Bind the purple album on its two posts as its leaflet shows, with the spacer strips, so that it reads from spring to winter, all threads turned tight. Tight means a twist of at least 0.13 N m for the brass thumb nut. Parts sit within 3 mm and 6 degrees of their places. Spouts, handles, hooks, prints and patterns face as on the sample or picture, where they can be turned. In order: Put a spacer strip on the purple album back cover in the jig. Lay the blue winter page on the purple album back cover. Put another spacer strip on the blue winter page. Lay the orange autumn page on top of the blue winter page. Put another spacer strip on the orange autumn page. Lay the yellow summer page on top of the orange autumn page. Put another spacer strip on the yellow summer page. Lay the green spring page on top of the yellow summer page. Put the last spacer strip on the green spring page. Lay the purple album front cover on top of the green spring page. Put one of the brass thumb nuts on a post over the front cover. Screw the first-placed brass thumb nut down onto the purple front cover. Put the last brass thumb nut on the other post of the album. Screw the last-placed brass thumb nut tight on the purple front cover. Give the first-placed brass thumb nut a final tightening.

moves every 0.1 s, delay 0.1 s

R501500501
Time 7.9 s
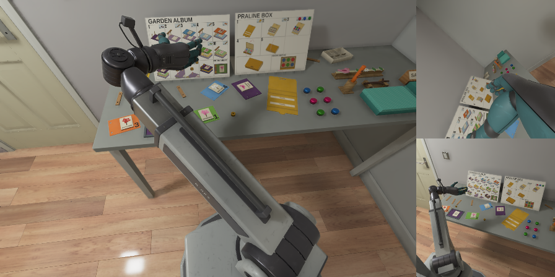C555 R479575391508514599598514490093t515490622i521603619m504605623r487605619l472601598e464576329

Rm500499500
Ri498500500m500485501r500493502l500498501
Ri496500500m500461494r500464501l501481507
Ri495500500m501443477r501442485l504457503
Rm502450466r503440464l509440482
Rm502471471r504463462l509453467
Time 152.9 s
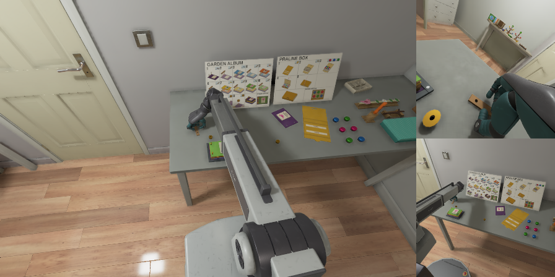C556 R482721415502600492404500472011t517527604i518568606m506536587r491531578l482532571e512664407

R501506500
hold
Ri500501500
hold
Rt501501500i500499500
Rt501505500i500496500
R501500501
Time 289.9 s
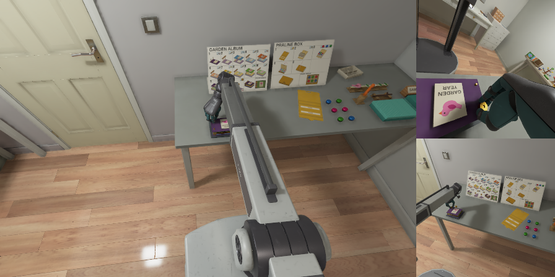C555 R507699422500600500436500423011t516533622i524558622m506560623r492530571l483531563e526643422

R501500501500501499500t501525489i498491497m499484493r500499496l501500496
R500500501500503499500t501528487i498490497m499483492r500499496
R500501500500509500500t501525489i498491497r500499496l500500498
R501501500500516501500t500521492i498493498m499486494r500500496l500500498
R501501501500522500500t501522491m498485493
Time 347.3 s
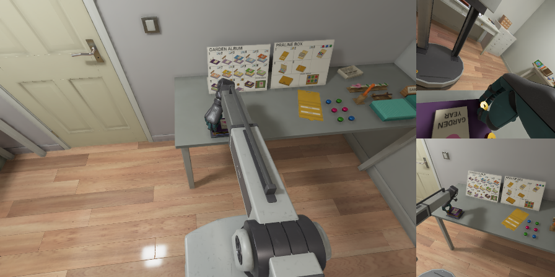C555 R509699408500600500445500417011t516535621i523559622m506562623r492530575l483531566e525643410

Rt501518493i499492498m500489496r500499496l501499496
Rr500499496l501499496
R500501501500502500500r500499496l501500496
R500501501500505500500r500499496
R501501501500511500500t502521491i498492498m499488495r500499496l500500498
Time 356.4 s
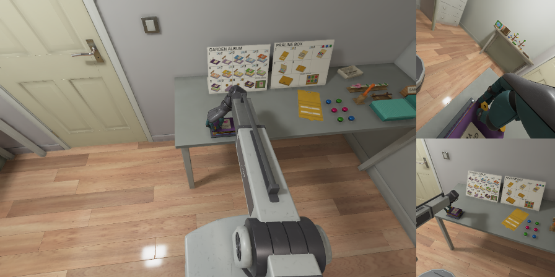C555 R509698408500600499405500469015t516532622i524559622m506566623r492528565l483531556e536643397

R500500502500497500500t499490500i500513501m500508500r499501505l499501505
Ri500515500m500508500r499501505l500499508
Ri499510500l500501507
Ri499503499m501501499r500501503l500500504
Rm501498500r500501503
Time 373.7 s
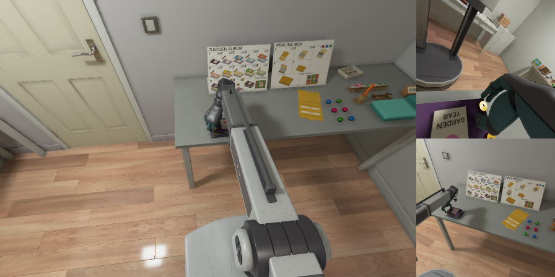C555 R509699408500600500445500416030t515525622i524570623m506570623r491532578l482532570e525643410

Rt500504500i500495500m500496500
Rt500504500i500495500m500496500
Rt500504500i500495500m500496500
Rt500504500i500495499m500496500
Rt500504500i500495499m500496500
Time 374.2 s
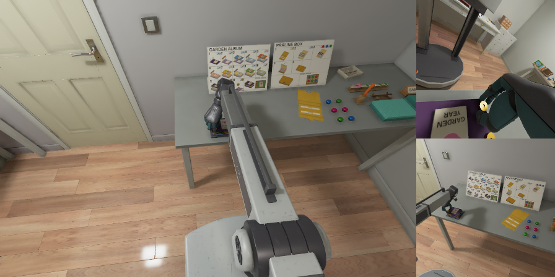C555 R509699408500600500445500416018t515530622i524562623m506564623r491532578l482532570e525643410

Rt500505500i500501500m500495500
Rt500505500m500501500
Rt501506498i499499500m500497499
Rt502517493i499492498m500491496r500499496l501499497
Rt503526487i498486496m499485493
Rt504528487i498486496m499484493r500499496l502499496
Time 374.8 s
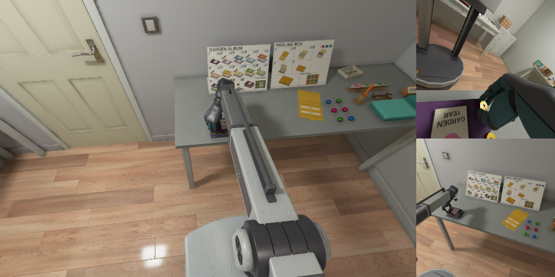C555 R509699408500600500445500417012t515534621i524560622m506562623r492531575l482531568e525643410

Rm499484493r500499496l502500496
Rt504527487r500499496l502500496
Rr500499496l501499496
Rr500499496l501499496
R500501500500502500500
R500501500500505500500r500499496l500500497
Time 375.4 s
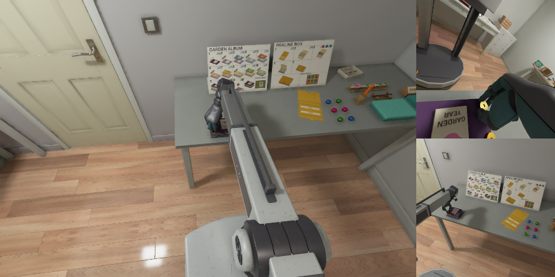C555 R509699408500600500445500417011t514534621i524559622m505561623r492529570l484530561e525643410

R500501500500511500500
R500501501500517500500r500499496l500500498
R499501501500521500500
R499501501500523501500t506527487m500483492r500500496l500501499
R499501501501524501500
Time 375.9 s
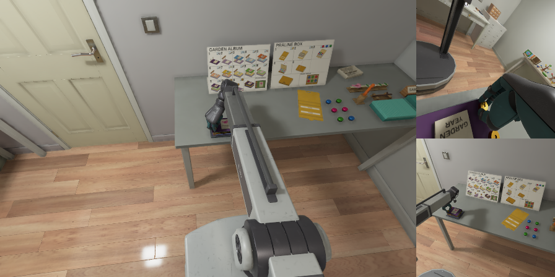C555 R509699408500600499426500433011t513535621i524558622m505562623r492528566l483530557e531643405

R499501502501521500500
R499501502500514500500
hold
hold
R499501502501511500500
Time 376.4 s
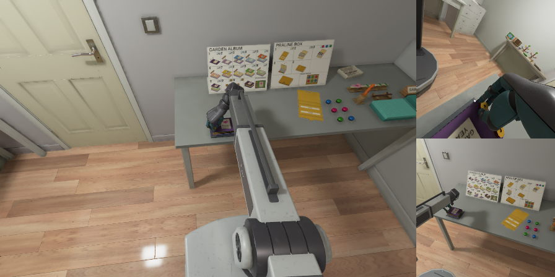C555 R509699408500600499412499453010t513535621i524558622m504562623r492528564l483531557e534643401

R499501502500521500500
R499501501500526500500
R499500502500525500500t509526487m501483491
R499500502501517500500
hold
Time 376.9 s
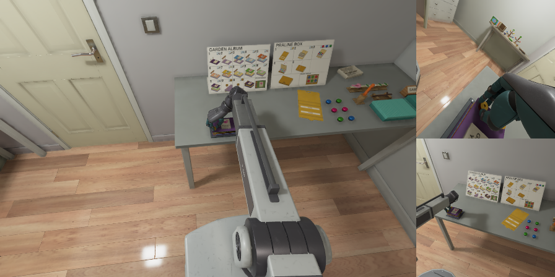C555 R509699408500600499401500486009t510535621i524557622m506562623r492528564l483531557e537643392

Rt512527487m499482491
R500501502500501500500
Rt510521491i498493498m499486493
R500500502500499500500t504507498i499498499m500495498
R499500502500496500500t500499500i500501500m501500500r500500501
R499500502500494500500m500501500r500500501
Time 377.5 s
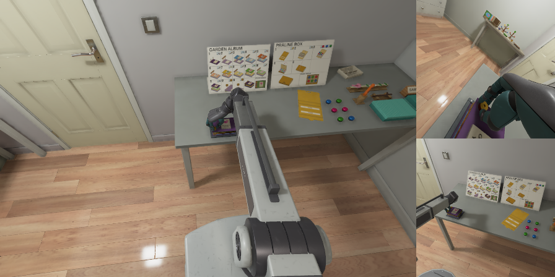C555 R509699408500600499401500486011t509534621i525557622m507563623r492528565l483531557e537643392

R500499501500494500500t501500500i500501500r500500499
R500499501500493500500t501500499i500501500m500501499r500500499
R500499501500493500500t501498500i500503501m500503500
R500500501500495500500t502494500i500510501m500506500r500500503l500500504
Rt504491500i500515500m500509500r499501506
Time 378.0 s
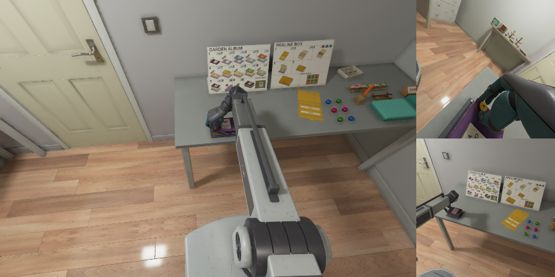C555 R509698408500600499403500475023t511529621i525565623m507568623r492528567l483531559e536643395

Ri499511500l500500509
Rt503496501i499504500m500503500r499503506l500499507
Ri499500500r500502505l500501507
Rm500499500r500501503l500501506
R501500501500498500500r500500502l500502504
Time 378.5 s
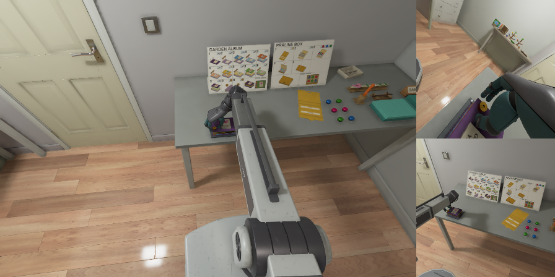C555 R509698408500600499403500475035t514523622i524572623m507573623r491531576l482531568e536643395

R501499501500488500500r500500502
R500499501500476500500l500501502
R500500501500464500500
R501500501500458500500
R501501501500462500500
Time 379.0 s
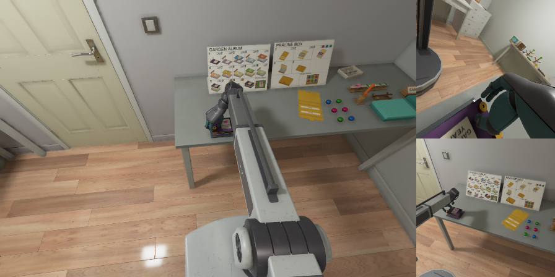C555 R509698408499600500425500434034t515523622i524572623m507572623r491531578l482532570e530643406

R501501501499472499500t500503500i500498500m500498500
R500501500499485499500t500506500i500495500m500495500
R500501500500494500500i500495500m500495500
Rt500505500i500494500m500495500
Rt500505500i500494500m500495500
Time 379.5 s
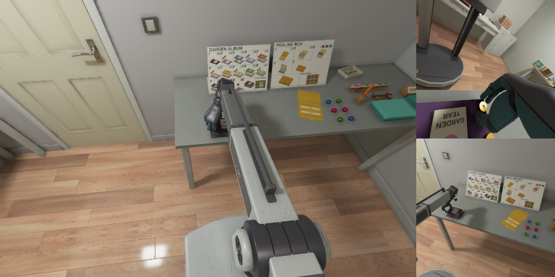C555 R509699408500600500445500416024t514527622i524567623m507567623r491531578l482532570e525643410

Rt501506500i500494500m500495500
Rt501506499i500494499m500495500
Rt500506499i500495499m500495500
Rt500502499i500499500m500499500
Rt502516494i499494498m499493496r500500498l501500499
Rt504529487i497487496m499486493r500499496l501499496
Rt505537481i497482494m499482491l502499496
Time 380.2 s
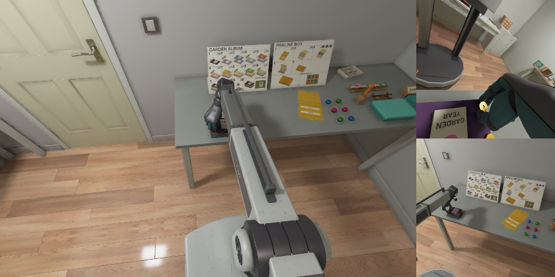C555 R509699408500600500445500416013t515532622i524560622m506561623r491531577l482532569e525643410

Rt505535481i497483494r500499496l502499496
Rm498482491r500499496l502500496
Rr500499496l501499496
Rr500499496l501499496
Rt502532483i496487495m499481490r500499496l501499496
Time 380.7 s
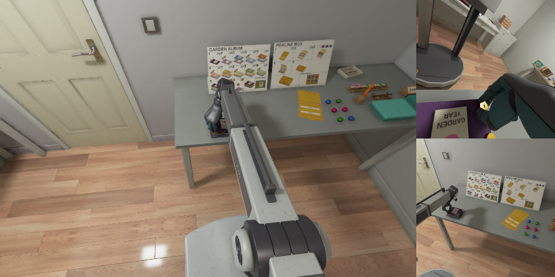C555 R509699408500600500445500416008t518536621i524556621m505561623r492530572l484531562e525643410

R499500501500502500500r500499496
R499501501500506500500t500530484i497487495r500499496
R499501501500513500500m503480489r500500496l500501499
R499501502500519500500
R499501501500523500500
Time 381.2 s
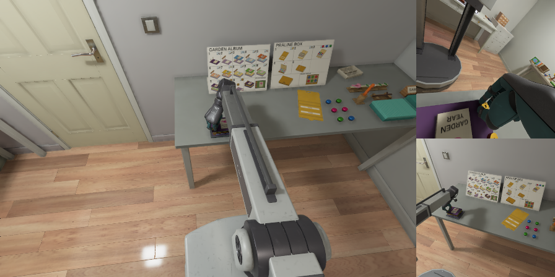C555 R509699408500600500435500424007t517537621i523555621m507563623r492528567l484530558e528643408

R499501501500523501500t500529484i498489496m496480490r500500497l500501499
R499501502500516501500
Ri498491497m497476488r500500497
R498501503i498494498m502475487
hold
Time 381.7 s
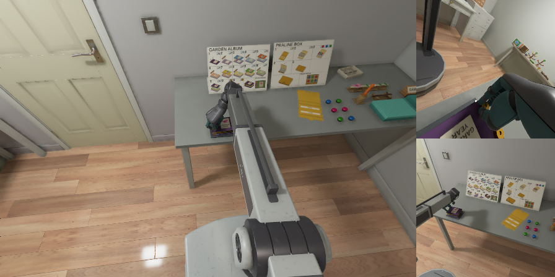C555 R509699408500600499418499443006t514537620i524553621m503564623r492529564l483531556e532643404

R498501502500501500500t503528485i498492497m502475486
R499501502500508500500i499495498m499474486
R499501502501515500500
R499501502501519500500
R498501502500520500500t505528485i498497499m498473485
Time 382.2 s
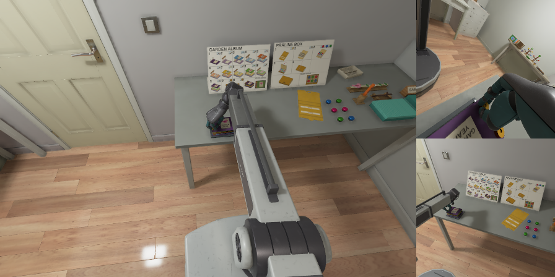C555 R509699408500600500411500454005t512537620i523550620m506565624r492529564l483531556e534643400

R499501502500518500500
R499501503500515500500i499499500m497471485
R499501504501510500500
Rt511527486m496470484
hold
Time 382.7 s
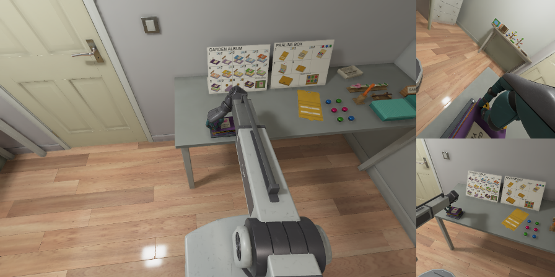C555 R509699408500600500403500477005t509538620i522548619m509567624r492529564l483531556e537643395

hold
R498501504500498500500t506515494m499483493r500500499
R498501504500496500500t499500500m501500500r500500501
R499500504500495500500t500499500i500501500m501501500r499500500
R499500504500494500500r500500499
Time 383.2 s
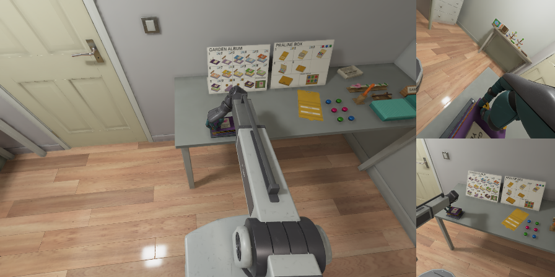C555 R509698408500600499404500473007t509537620i522549619m508568624r492529565l483531556e536643396

R499500504500493500500t500499500i500501501m500500499r500500499
R499500503501493500500i500502501m500500499r501500500
R499500503501495500500t500495500i500506502m500504499r500500501l500500501
Rt503490501i500516503m499506499r499501506l500500506
Rt505488501i501526503m499507499l499500509
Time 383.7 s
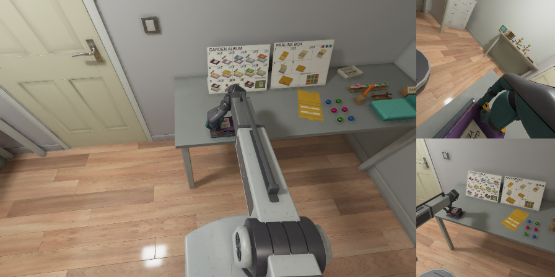C555 R509698408500600500407500463016t509532620i522552620m508572623r492529567l483531558e535643398

Rt506488502i501525502l499501510
Ri499525499m499501500r500501503l500501505
Rt502498501i500503499m499498500r500501503
R500500501500498500500t500502500i501495500r500501503l500501502
R499500502500490500500m500497500r500501503l500501502
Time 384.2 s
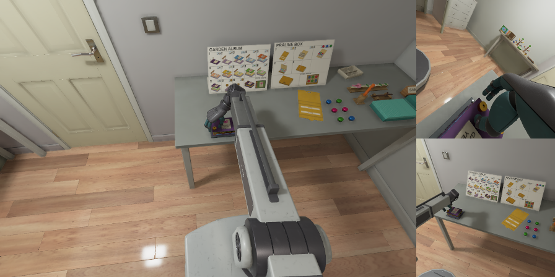C555 R509698408500600500407500462039t515522622i523577623m506575623r492531574l482532566e535643398

R499500503500480500500r500501503l500501502
R499500502500470500500i500498500m500498500
R500500501500465500500l500500503
R500500500499469500500r500500501
R500501500499477500500t500501500i500499500m500499500
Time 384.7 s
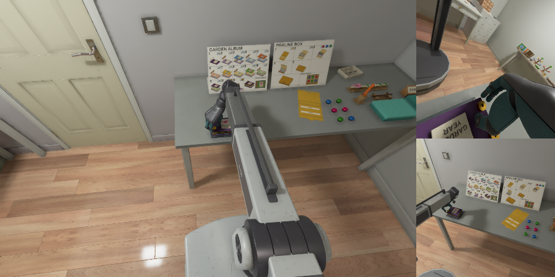C555 R508698409500600500432500427034t515523622i524572623m506572623r492532577l482533569e527643409

R500501500499487500500t500504500i500496500m500495500
R500501501500495500500i500496500
Rt500504500i500495500m500495500
Rt500504500i500495500m500495500
Rt500504500i500495500m500495500
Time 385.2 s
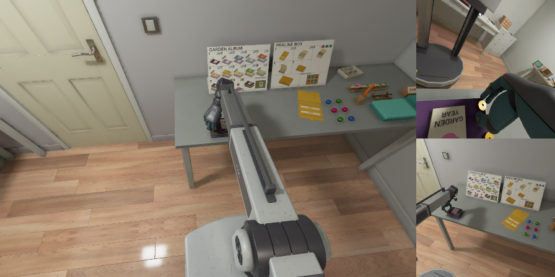C555 R508699409500600500445500416024t515527622i524566623m506566623r492531578l482533570e524643410

Rt500504500i500495500m500495500
Rt500504500i500495499m500495500
Rt500505500i500498500m500495500
Rt500505500i499500500m500495500
Rt500505500i499501500m500500499
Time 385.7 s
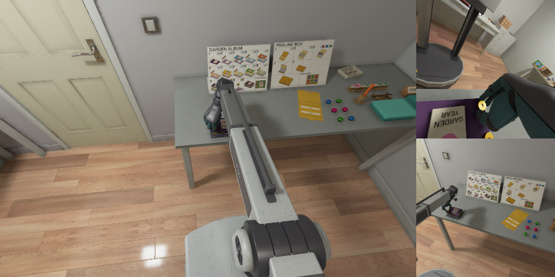C555 R508698409500600500445500416015t515531623i524563623m507560624r492531578l482533570e524643410

Rt501511496i499495499m499494497r500499498l501500499
Rt502521491i498489497m499489494r500499496l501499497
Rt504528486i498484495m499484492l502499496
Rr500499496l502499496
Rt503520492i498488497m499489496r500499496l502500496
Rr500499496l501499496
Rt502523490i497485496m500491496r500499496l501499496
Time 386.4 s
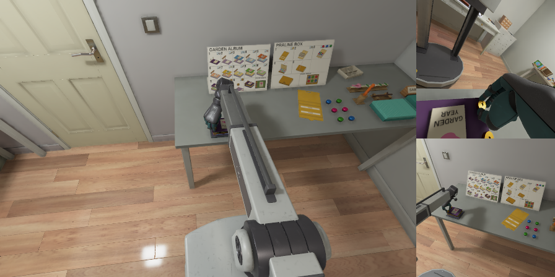C555 R508699409500600500445500417009t515534621i524562623m505555622r492530573l484531564e524643410

Rt502521491i498487496m500493497r500499496l500499496
R501501500500502500500t502519492i498488497m500495497r500499496
R501501500500504500500t502522490i498487496m500493496r500499496l500500498
R501501500500508500500t502520491m500494497r500499496l500501498
R501501500500513500500t503523490i497486496m500492497r500500496
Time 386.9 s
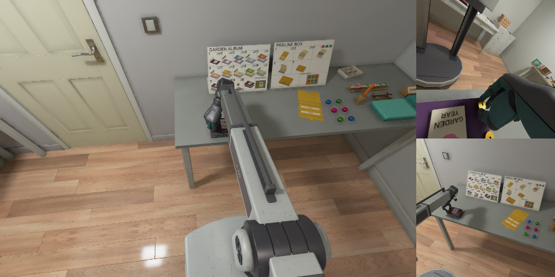C555 R508699409500600500440500420009t514534621i524562623m506556622r492528567l483530558e525643410

R501500500500517500500t504526488i497484495m500490495
R501500501500519500500t505527487
R501501501500518500500t507526487i497484495m500489494r500501498l501500500
R501500501500516500500
R501500501500510500500t508523490i496486496m499489495
